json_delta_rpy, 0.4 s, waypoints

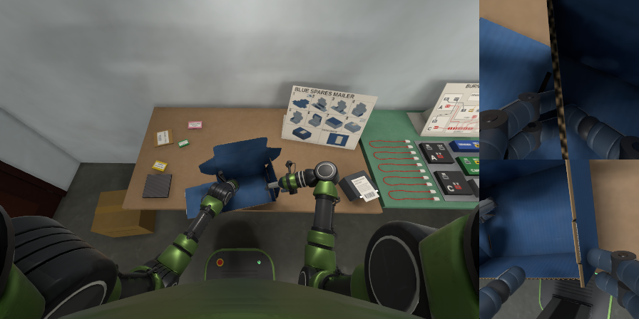R 407 -155 984, 15 36 -92, 16 -93 -33, 56, tips 0 -38 146, 12 32 146, -12 38 147. L 461 75 841, 31 27 -91, 52 -85 -7, 0, tips 0 11 145, 12 -7 147, -12 -2 143. Base. Head 0 60. Camera 97 -1 1771, 50 0 -87, 0 -100 0

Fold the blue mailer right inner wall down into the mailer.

{"right": {"position": {"x": -4.0, "y": 2.5, "z": -5.1}, "rotation": {"roll": -9.5, "pitch": -3.0, "yaw": 8.6}, "grip": 0.46, "thumb": {"thumb_x": 0.0, "thumb_y": 0.4, "thumb_z": -0.5}, "index": {"index_x": 0.0, "index_y": 5.8, "index_z": 0.1}, "middle": {"middle_x": 0.0, "middle_y": -0.9, "middle_z": -0.1}}, "left": {"position": {"x": -4.9, "y": 3.5, "z": -11.2}, "rotation": {"roll": 0.5, "pitch": 1.0, "yaw": -0.1}, "thumb": {"thumb_x": 0.0, "thumb_y": -10.9, "thumb_z": -4.2}, "index": {"index_x": 0.0, "index_y": 10.1, "index_z": -4.1}, "middle": {"middle_x": 0.0, "middle_y": 3.0, "middle_z": 0.0}}}
